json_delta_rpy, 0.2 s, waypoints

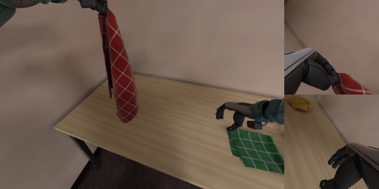R 435 -346 962, 0 0 -100, 100 8 0, 44, tips 15 18 124, 21 75 125, 4 77 126. L 582 117 1333, 74 -16 -65, -64 14 -76, 0, tips 17 -42 123, 19 -54 124, 4 -53 124. Base. Head 0 40. Camera 165 0 1342, 77 0 -64, 0 -100 0

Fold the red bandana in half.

{"right": {"position": {"x": 0.1, "y": 0.0, "z": 0.5}, "thumb": {"thumb_x": 0.2, "thumb_y": 0.3, "thumb_z": 0.0}, "index": {"index_x": 0.0, "index_y": -0.5, "index_z": 0.0}, "middle": {"middle_x": 0.0, "middle_y": 0.1, "middle_z": 0.0}}, "left": {"position": {"x": 1.7, "y": -12.6, "z": 34.3}, "rotation": {"roll": -0.8, "pitch": -4.2, "yaw": 2.0}, "thumb": {"thumb_x": 1.3, "thumb_y": -20.4, "thumb_z": -9.5}, "index": {"index_x": 0.6, "index_y": 14.3, "index_z": -6.2}, "middle": {"middle_x": 0.5, "middle_y": 5.3, "middle_z": -3.0}}, "base": {"forward": 0.0, "left": -0.2, "turn_left": 0.0}}
